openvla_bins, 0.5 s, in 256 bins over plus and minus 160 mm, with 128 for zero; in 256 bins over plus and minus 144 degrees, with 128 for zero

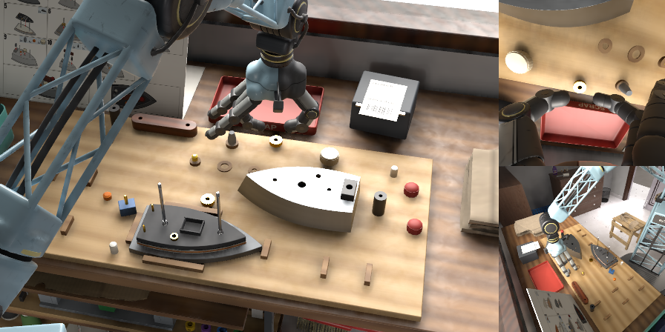R 49 -74 1534, -1 70 71, -100 -3 2, 37, tips 0 -32 158, 30 123 159, 0 28 160, -30 123 159. Base. Camera 1088, -2 -71 -71

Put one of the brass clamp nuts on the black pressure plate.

129 147 146 128 128 128 60 128 128 128 128 128 128 128 128 128 128 129 127 128 128 128
